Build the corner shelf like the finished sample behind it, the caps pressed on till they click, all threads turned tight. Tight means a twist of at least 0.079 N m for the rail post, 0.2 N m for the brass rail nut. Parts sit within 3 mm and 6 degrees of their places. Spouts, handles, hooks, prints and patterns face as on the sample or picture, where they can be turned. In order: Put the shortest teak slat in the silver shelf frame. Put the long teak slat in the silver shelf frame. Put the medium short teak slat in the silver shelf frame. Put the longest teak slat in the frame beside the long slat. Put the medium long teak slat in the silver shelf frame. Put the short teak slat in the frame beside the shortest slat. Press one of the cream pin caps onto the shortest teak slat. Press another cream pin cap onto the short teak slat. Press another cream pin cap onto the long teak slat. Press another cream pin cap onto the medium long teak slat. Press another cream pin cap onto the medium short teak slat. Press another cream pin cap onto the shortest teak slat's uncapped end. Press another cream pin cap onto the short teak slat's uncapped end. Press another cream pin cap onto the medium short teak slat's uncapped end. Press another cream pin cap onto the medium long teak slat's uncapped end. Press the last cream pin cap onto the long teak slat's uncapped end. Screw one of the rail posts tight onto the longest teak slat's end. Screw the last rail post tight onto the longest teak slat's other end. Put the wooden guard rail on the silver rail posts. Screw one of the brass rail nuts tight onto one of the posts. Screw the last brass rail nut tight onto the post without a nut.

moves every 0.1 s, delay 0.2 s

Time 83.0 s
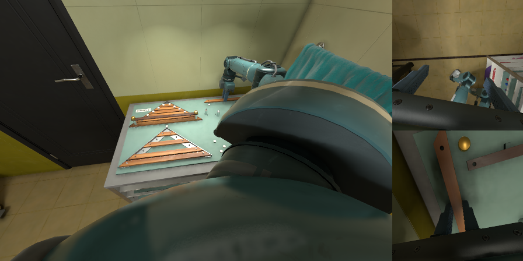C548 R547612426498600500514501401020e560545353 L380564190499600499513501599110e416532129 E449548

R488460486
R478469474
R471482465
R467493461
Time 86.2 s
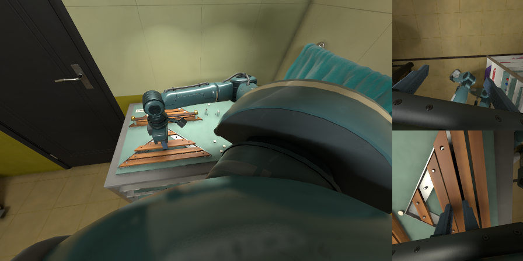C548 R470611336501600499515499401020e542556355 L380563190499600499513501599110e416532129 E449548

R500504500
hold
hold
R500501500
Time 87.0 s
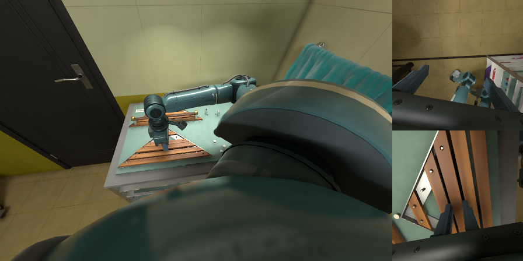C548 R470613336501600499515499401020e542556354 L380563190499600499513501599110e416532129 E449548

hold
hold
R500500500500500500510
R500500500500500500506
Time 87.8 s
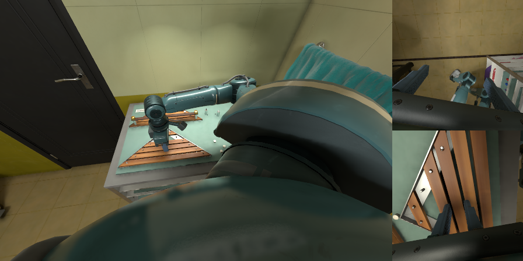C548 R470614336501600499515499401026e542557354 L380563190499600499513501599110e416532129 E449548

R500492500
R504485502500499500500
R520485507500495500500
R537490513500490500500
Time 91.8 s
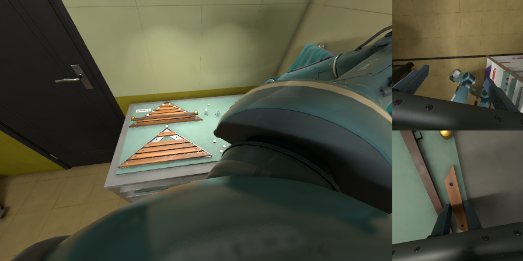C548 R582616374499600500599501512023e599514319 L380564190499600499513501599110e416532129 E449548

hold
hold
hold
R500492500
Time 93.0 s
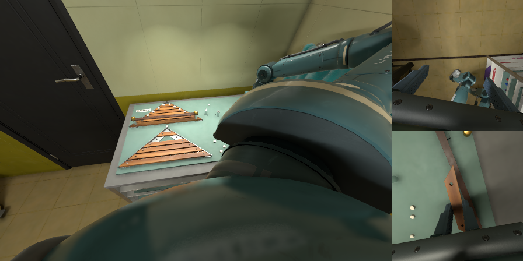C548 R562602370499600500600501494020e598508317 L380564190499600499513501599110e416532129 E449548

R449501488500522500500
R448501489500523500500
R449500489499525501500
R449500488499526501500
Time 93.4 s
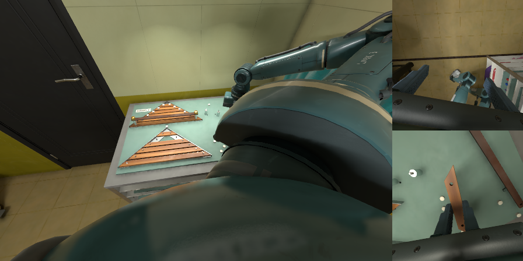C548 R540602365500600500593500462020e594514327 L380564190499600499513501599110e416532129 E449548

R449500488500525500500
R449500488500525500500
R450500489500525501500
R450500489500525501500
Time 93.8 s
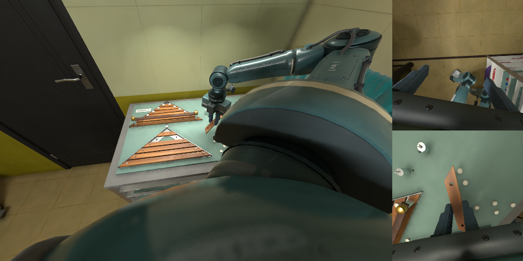C548 R517602360500600499572499430020e585526339 L380564190499600499513501599110e416532129 E449548

R449500489500524500500
R449500489500522500500
R449501488500521500500
R449500488500519500500
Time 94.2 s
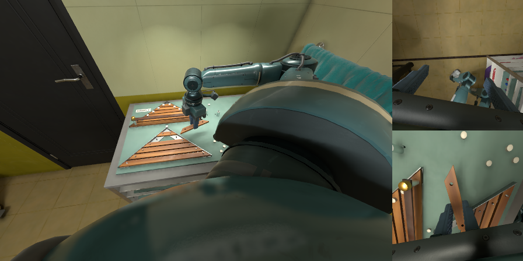C548 R495602355500600499543499410020e569542350 L380564190499600499513501599110e416532129 E449548

R450502489500517501500e451524510
R456509490500513501500e456518506
R466515492500509500500
R480516495500505500500
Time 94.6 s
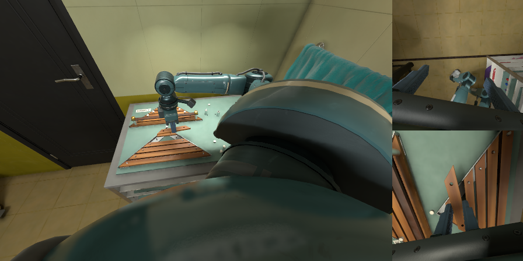C548 R473604350501600499520499402020e548553354 L380564190499600499513501599110e416532129 E449548

R492514498
R499508500
hold
R500500500
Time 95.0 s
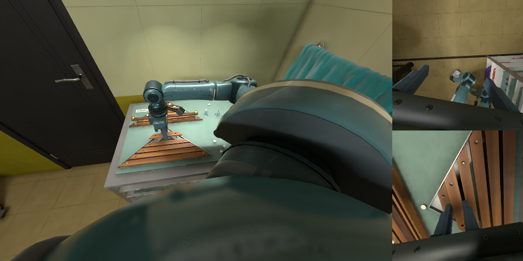C548 R468609349501600499515499401020e542557354 L380564190499600499513501599110e416532129 E449548

hold
hold
R500503500
R500506500500501500500
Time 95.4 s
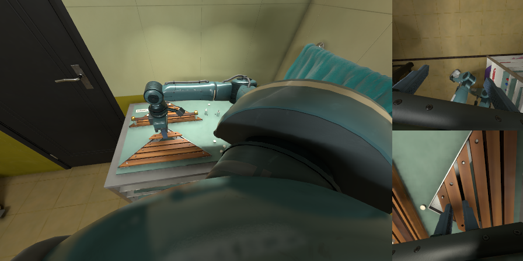C548 R468609349501600499515499401020e542557354 L380564190499600499513501599110e416532129 E449548

R501508500
R500507500
R500504500
hold
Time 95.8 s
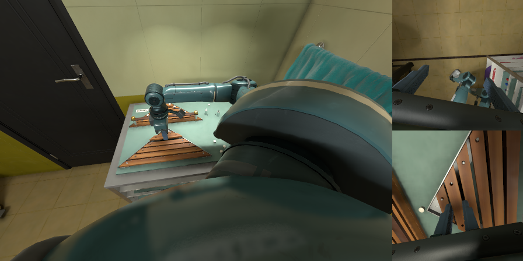C548 R468612349501600499514499401020e542558354 L380564190499600499513501599110e416532129 E449548

hold
R500502500
R500503500
R500503500
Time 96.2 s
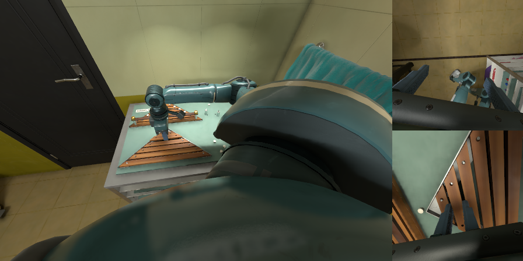C548 R468613349501600499514499401020e542558354 L380564190499600499513501599110e416532129 E449548

hold
hold
R500500500
hold
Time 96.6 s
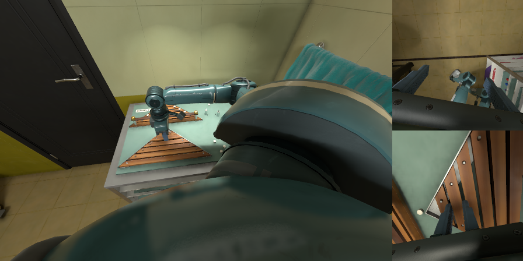C548 R468614349501600499514499401020e542559354 L380564190499600499513501599110e416532129 E449548

hold
R500500500500500500510
R500500500500500500506
hold
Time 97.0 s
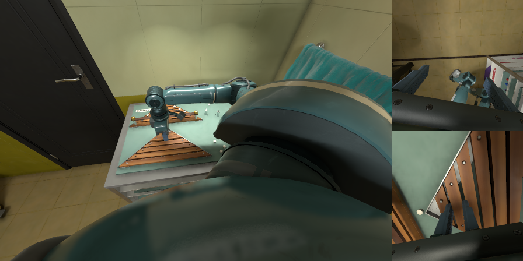C548 R468614349501600499514499401025e542559354 L380564190499600499513501599110e416532129 E449548

hold
hold
hold
R500493500
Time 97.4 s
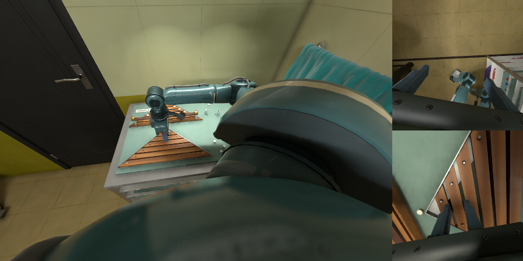C548 R468614349501600499514499401026e542559354 L380564190499600499513501599110e416532129 E449548

R500487501501497500496
R499486509501486500500
R498489517500473500500
R497494519500466500500
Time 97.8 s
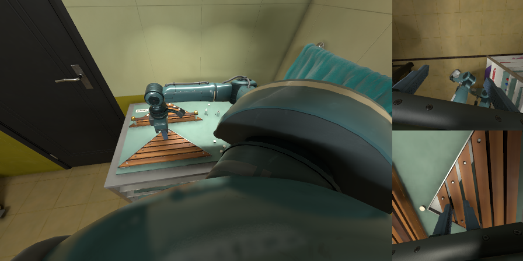C548 R468609351500600500524500403022e542557354 L380564190499600499513501599110e416532129 E449548

R498498517500463500500
R498500516500461500500
R498500516500461500500
R497500516500461500500
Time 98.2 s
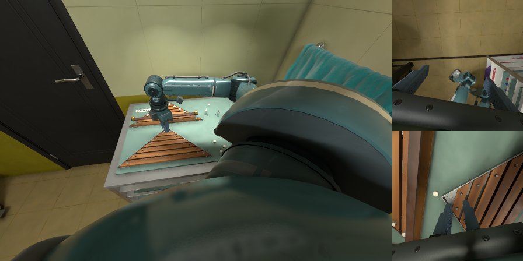C548 R467608359500600500571500430022e541555355 L380564190499600499513501599110e416532129 E449548

R497500516500461500500
R498501516500465500500
R498501515501470500500
R499501512501479500500
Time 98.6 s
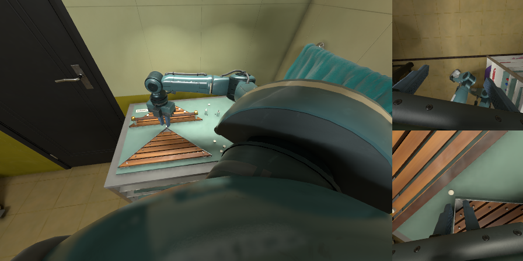C548 R466608366500600499598500480022e539554355 L380564190499600499513501599110e416532129 E449548

R499502508500488500500
R499502504500494500500
hold
hold
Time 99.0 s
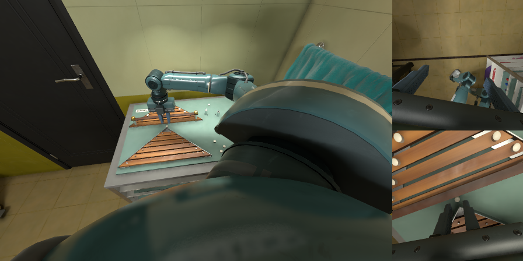C548 R465608370500600499600500502022e538553356 L380564190499600499513501599110e416532129 E449548

R500505500
R500511500
R500515500
R500516500
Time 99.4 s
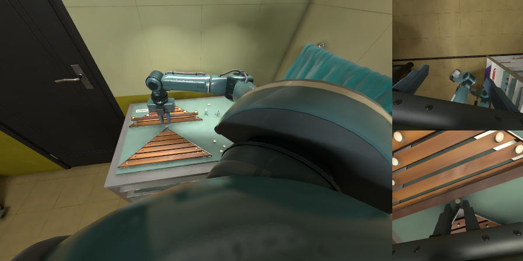C548 R465611370500600500600500502022e538554355 L380564190499600499513501599110e416532129 E449548

R500512500
R501508500
hold
R500501500
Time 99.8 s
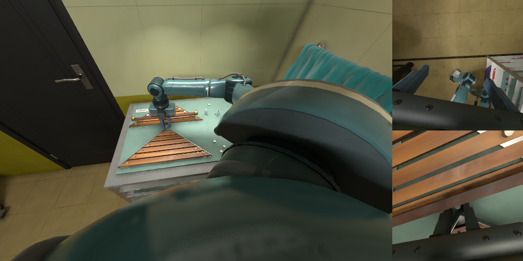C548 R465616370500600500600500502022e538556355 L380564190499600499513501599110e416532129 E449548

R499500500500500500478
hold
hold
hold
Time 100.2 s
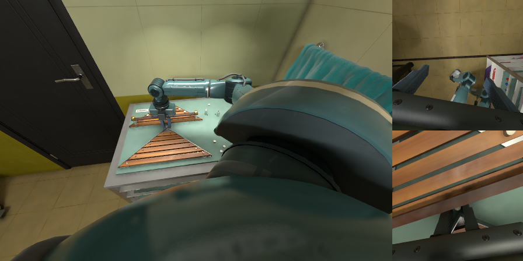C548 R465616370500600500600500502012e538556355 L380564190499600499513501599110e416532129 E449548

hold
hold
R500493500
R501486499
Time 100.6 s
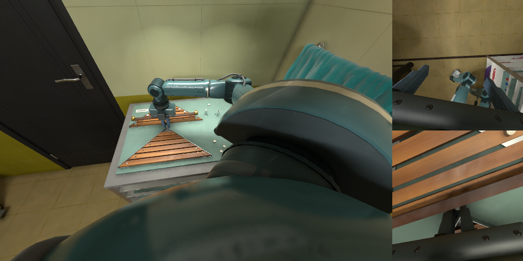C548 R465616370500600500600500502011e538556355 L380564190499600499513501599110e416532129 E449548

R505478491
R510475481e513487503
R513484474
R514498472
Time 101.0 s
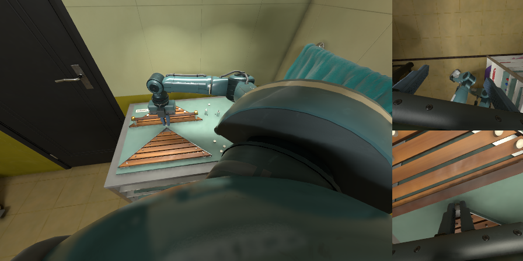C548 R467608366500600500600500502011e541553356 L380564190499600499513501599110e416532129 E449548

R510507480
R505508490
R502505497
hold
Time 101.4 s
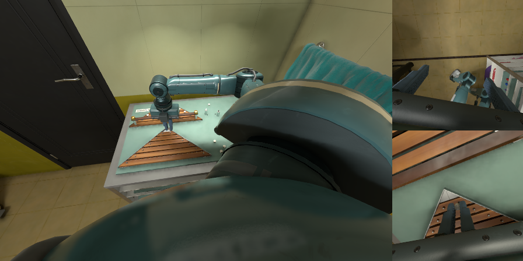C548 R471609357500600500600500502011e546552355 L380563190499600499513501599110e416532129 E449548

hold
R500504500
R500507500
R500509500
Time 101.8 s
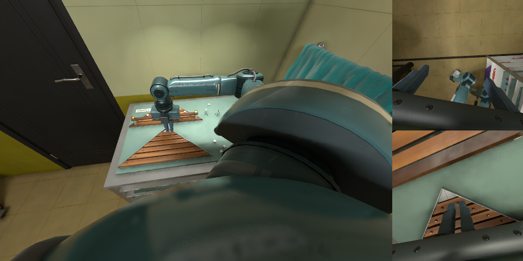C548 R472610357501600500600499502011e546552355 L380563190499600499513501599110e416532129 E449548

R500509500
R500510500
R500513500
R500516500
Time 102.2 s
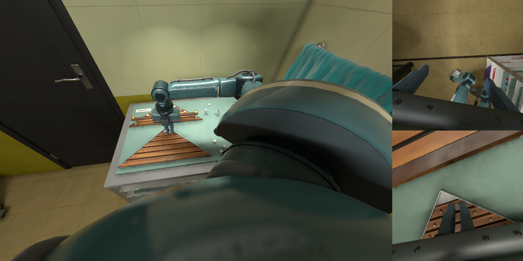C548 R472613357500600500600500502011e546553355 L380563190499600500513501599110e416532129 E449548

R500520500
R501521500
hold
hold
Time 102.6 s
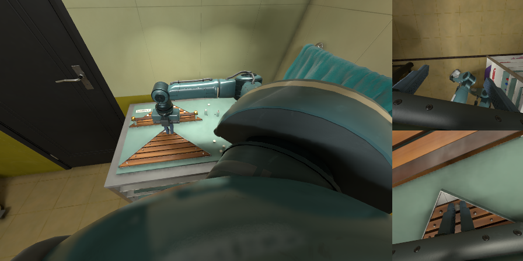C548 R471613358500600500600500502011e545554355 L380564191499600500513500599110e416532130 E449548

R500509500
R500500501
R500498500
R500497501
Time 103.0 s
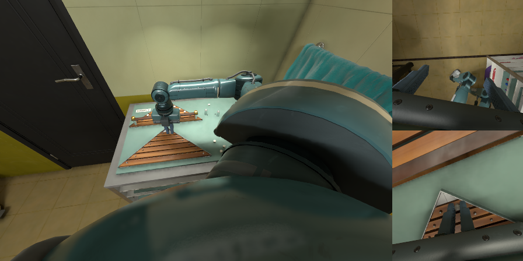C548 R471613357501600499600499502011e545554355 L380564191499600499513501599110e416532130 E449548

hold
hold
R500498500500500500510
R500500500
